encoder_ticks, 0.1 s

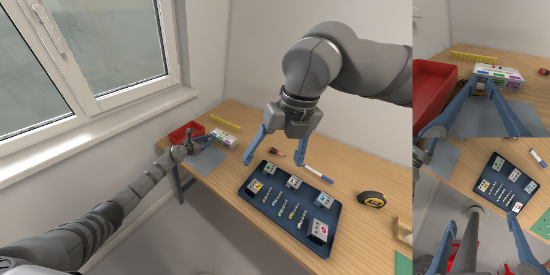R joints 107 37 -84 119 -111 121 -146, 400 -115 314, 0 0 -100, 15 -99 0, 124. L joints 30 21 -33 74 -128 21 -33, 753 112 40, 82 -51 -26, -53 -85 -1, 22. Camera 103 14 634, 74 13 -66, 17 -99 0
3263,2472,1097,3404,781,3421,391,124,2388,2284,1670,2893,597,2289,1677,22

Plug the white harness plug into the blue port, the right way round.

3263,2473,1097,3404,781,3421,390,124,2416,2296,1632,2867,680,2275,1632,13
